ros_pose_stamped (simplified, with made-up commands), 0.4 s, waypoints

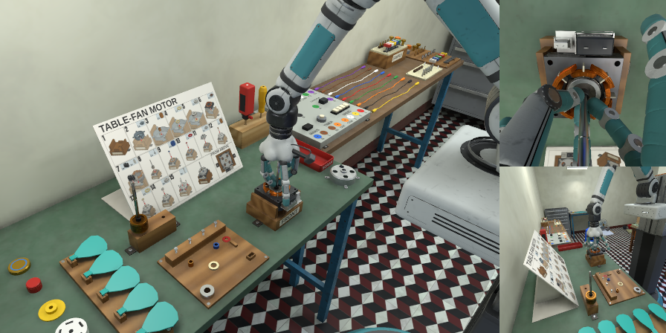R 519 104 114, -2 -1 -100, 81 58 -2, 6, tips 0 -11 147, 89 -29 145, 8 9 147, -7 8 147, -89 -29 145. Base. Camera 4 819 761, 54 -62 -57, -74 -68 4
pose: {position: {x: 0.5190, y: 0.1040, z: 0.1140}, orientation: {x: -0.457, y: -0.889, z: 0.010, w: 0.005}}
gripper: {position: 0.0062}
thumb: {thumb_x: 0.0000, thumb_y: -0.0111, thumb_z: 0.1472}
index: {index_x: 0.0893, index_y: -0.0293, index_z: 0.1452}
middle: {middle_x: 0.0077, middle_y: 0.0090, middle_z: 0.1473}
ring: {ring_x: -0.0067, ring_y: 0.0078, ring_z: 0.1471}
little: {little_x: -0.0892, little_y: -0.0287, little_z: 0.1454}
base: {forward: 0.0000, left: 0.0000, turn_left: 0.000}

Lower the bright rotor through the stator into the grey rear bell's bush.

pose: {position: {x: 0.5188, y: 0.1040, z: 0.1131}, orientation: {x: -0.457, y: -0.889, z: 0.010, w: 0.005}}
gripper: {position: 0.0226}
thumb: {thumb_x: 0.0000, thumb_y: -0.0183, thumb_z: 0.1465}
index: {index_x: 0.1054, index_y: -0.0346, index_z: 0.1357}
middle: {middle_x: 0.0113, middle_y: 0.0153, middle_z: 0.1465}
ring: {ring_x: -0.0105, ring_y: 0.0151, ring_z: 0.1463}
little: {little_x: -0.1083, little_y: -0.0351, little_z: 0.1339}
